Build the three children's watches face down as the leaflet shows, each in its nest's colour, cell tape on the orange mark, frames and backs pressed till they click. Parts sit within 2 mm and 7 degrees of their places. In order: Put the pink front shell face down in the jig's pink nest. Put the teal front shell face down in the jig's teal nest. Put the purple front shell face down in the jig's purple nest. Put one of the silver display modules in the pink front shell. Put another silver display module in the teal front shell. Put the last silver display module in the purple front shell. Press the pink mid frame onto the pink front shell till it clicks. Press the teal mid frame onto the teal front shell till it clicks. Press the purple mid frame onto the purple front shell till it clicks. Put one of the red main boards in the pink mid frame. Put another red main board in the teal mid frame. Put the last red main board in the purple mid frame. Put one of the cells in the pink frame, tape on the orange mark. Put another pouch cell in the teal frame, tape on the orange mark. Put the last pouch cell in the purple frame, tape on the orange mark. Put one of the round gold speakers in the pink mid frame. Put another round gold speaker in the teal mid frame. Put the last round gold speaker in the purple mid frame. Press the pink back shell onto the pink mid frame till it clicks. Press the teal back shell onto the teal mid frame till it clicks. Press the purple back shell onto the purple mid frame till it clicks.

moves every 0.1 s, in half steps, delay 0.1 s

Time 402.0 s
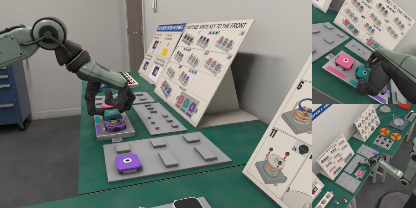C516 R470553422500600506596498528022t523527629i522584631m508553577r487551567e361514386

R500494500r500499500
R500484497t500498500i500502500
R503476489t500497500i500503500m500499503r500499502
R510474464497500500500t499496500i499504500m500499507r500499506
R518476437t499498500i499503499m500499508r500498507
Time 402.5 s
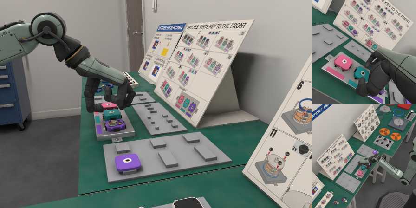C516 R471549420500600506596498528026t523524629i522587631m508553578r487550569e362514386

R525482416i500502499m500500507r500499507
R527488406499500501500m500500506r500500506
R527494400496502501500r500500505
R527496400
R527498400
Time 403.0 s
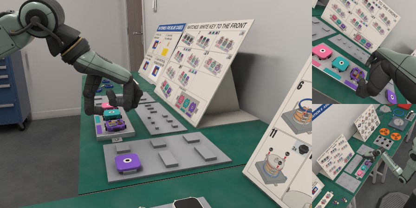C516 R477545395500600504596499527029t522523629i522590630m508552589r487548579e369513385

R527500403497500500500m500500501
R527504403494502500500
R527506403
R524508412
R521510423497500500500
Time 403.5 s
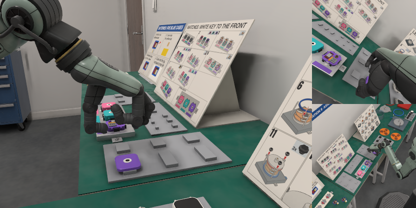C516 R485546368500600502596499527029t522523629i522590630m508552590r487548580e379512379

R515514445494502500500
R510514466
R503510486
hold
hold
